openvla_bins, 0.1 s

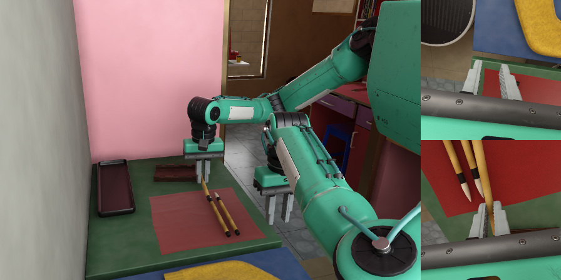R -24 113 993, -3 93 36, -98 4 -19, 10. L 150 172 750, -3 93 36, -96 8 -26, 28. Base. Camera 1287, 2 -93 -37

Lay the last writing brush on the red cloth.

141 134 116 128 125 127 17 127 133 132 128 128 128 64 128 128 128
